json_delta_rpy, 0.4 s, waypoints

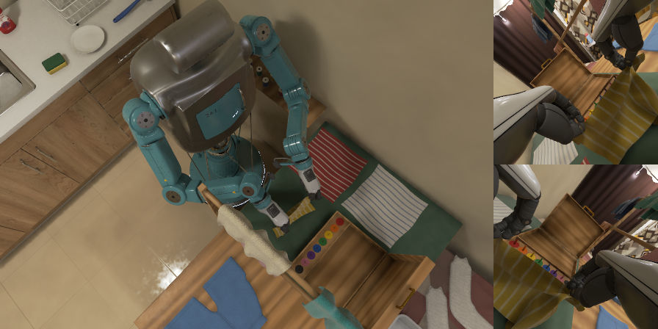R 557 -95 959, 23 0 -97, 97 -2 23, 0, tips 10 47 121, 21 50 124, 5 57 125. L 547 61 959, 23 -4 -97, -96 18 -23, 0, tips 16 -43 122, 22 -56 124, 4 -54 124. Base. Camera 697 -296 2226, -30 19 -94, 66 75 -6

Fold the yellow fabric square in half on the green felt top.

{"right": {"position": {"x": -42.3, "y": -2.8, "z": -30.0}, "rotation": {"roll": -0.4, "pitch": -0.4, "yaw": 0.0}, "thumb": {"thumb_x": 8.6, "thumb_y": 25.0, "thumb_z": -14.2}, "index": {"index_x": -1.5, "index_y": -17.6, "index_z": -9.3}, "middle": {"middle_x": -0.4, "middle_y": -11.5, "middle_z": -5.8}}, "left": {"position": {"x": -42.3, "y": -2.8, "z": -30.0}, "rotation": {"roll": -0.5, "pitch": -1.7, "yaw": 0.0}, "thumb": {"thumb_x": 1.2, "thumb_y": -8.2, "thumb_z": -3.2}, "index": {"index_x": -0.8, "index_y": 7.7, "index_z": -3.0}, "middle": {"middle_x": 0.1, "middle_y": 1.0, "middle_z": 0.1}}, "base": {"forward": -0.4, "left": 0.0, "turn_left": 0.0}}
